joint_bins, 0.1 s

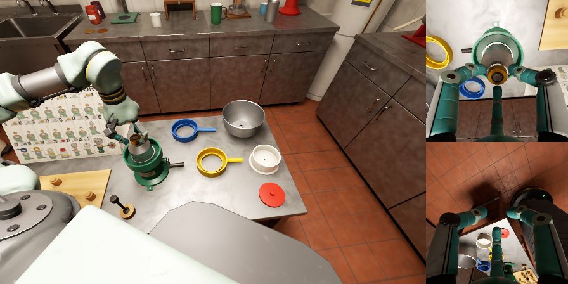R joints 112 59 -104 90 -118 116 18, 501 -401 1070, 0 0 -100, -89 45 0, 37, tips 0 -27 147, 23 13 146, -23 13 146. L joints 59 82 -54 124 -131 119 147, 345 417 979, 0 0 -100, -83 55 0, 43, tips 0 30 147, 25 -15 146, -26 -14 147. Torso joints 382. Base. Head 24 50. Camera 95 31 1412, 59 26 -77, 40 -92 0

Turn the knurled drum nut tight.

128 128 128 128 128 128 128 67 128 128 128 128 128 128 128 128 128 128 128 128 128 128 128 124 65 128 124 128 126 129 128 131 129 128 128 128 128 128 128 128
